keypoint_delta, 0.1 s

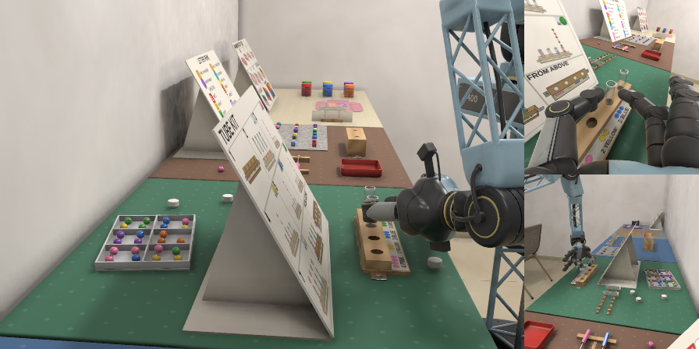R 217 328 990, -40 25 88, 91 -5 42, 21, tips 0 -23 176, 30 102 173, 0 21 178, -30 102 173. Base. Camera 402, 0 27 96, 100 -1 0

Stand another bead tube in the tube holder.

R513442497503504501516523497t500497500i500514491m500503500r500515490 B500500500
